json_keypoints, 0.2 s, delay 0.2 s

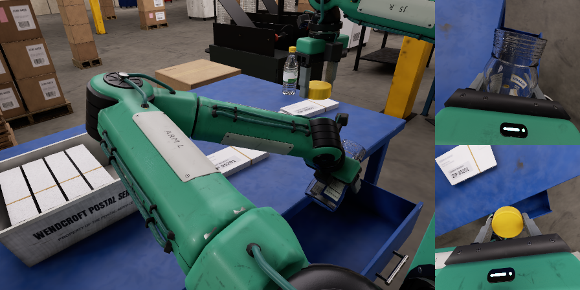R 637 146 1144, -1 0 -100, 51 -86 -1, 65. L 550 84 941, 45 -41 -79, -69 -73 -1, 77. Camera -37 312 1392, 85 10 -51, 9 -99 -5
{"right": {"points": [638.0, 145.4, 1263.5, 615.7, 182.3, 1143.8, 659.0, 109.7, 1143.2]}, "left": {"points": [496.2, 133.3, 1035.8, 516.6, 48.7, 939.9, 583.6, 119.3, 941.3]}}

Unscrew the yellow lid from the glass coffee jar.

{"right": {"points": [637.6, 145.5, 1264.0, 617.9, 178.2, 1144.2, 656.2, 114.0, 1143.7]}, "left": {"points": [490.7, 105.9, 1008.5, 491.9, 45.0, 896.3, 552.6, 107.7, 896.9]}}
